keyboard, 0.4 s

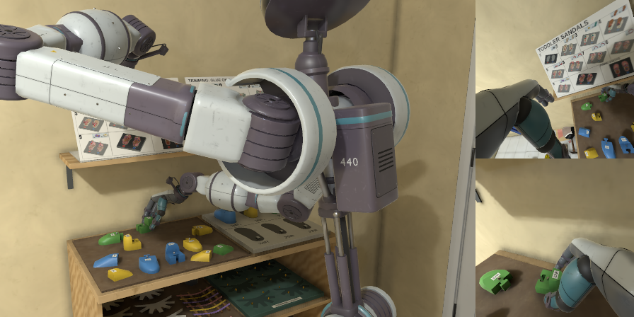R -354 651 1724, -46 83 -32, -58 0 82, 33, tips 21 21 153, 22 95 155, 9 54 92. L -348 168 1350, 0 100 0, 77 0 -64, 119, tips 22 14 152, 30 -130 154, 6 -130 154. Camera 688, 0 22 98, 100 0 0

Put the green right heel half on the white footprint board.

R> r1 s1
